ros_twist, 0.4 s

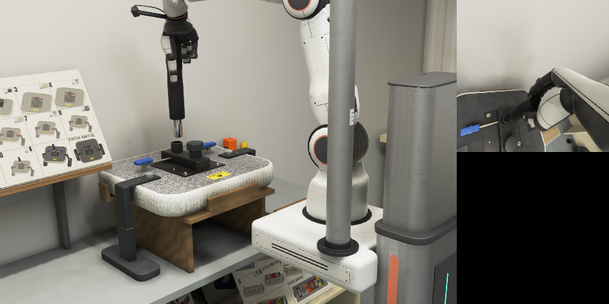R 660 39 528, 1 -1 -100, 77 -64 1, 36, tips 21 38 176, 34 95 178, 8 96 178, -15 60 80, -31 60 72. Base. Camera -692 1026 748, 72 -64 -27, -67 -74 -3

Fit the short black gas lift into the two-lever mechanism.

twist: {linear: {x: 0.004, y: 0.016, z: -0.019}, angular: {x: -0.01, y: 0.01, z: -0.03}}
gripper: {position: 0.021}
thumb: {thumb_x: 0.000, thumb_y: 0.000, thumb_z: 0.000}
index: {index_x: 0.000, index_y: 0.000, index_z: 0.000}
middle: {middle_x: 0.000, middle_y: 0.000, middle_z: 0.000}
ring: {ring_x: 0.000, ring_y: 0.000, ring_z: 0.000}
little: {little_x: 0.000, little_y: 0.000, little_z: 0.000}
cmd_vel: {linear: {x: 0.000, y: 0.000}, angular: {z: 0.000}}
